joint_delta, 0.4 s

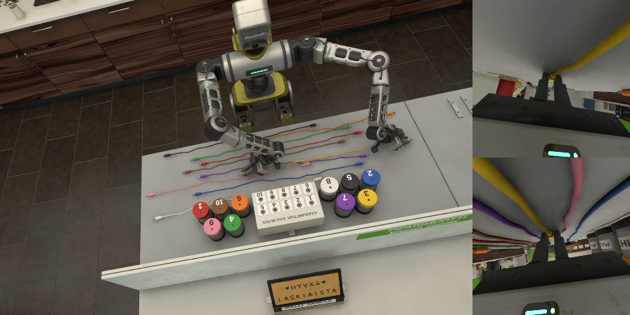R joints 89 3 -126 83 83 -105 -11, 417 -158 15, 3 -78 -62, 100 4 0, 12. L joints 89 63 -125 83 46 -82 -50, 424 587 15, -2 79 -62, -100 -3 0, 12. Torso joints 424. Base. Camera 1112 -72 1351, -50 -7 -86, 14 98 -17

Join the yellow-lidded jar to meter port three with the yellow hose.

R538527537536521493524488 L525534551537520462486488 T505 B500500500
